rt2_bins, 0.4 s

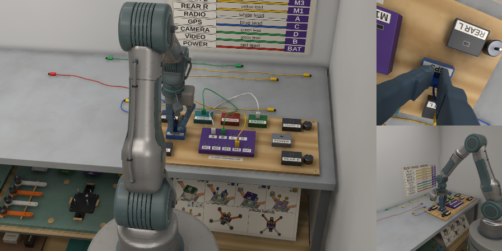R 423 -154 822, 0 4 -100, 34 94 4, 11. Base. Camera -881 94 1964, 74 -17 -65, -24 -97 -3

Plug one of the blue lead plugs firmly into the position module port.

0 125 130 117 131 132 129 255 128 128 128
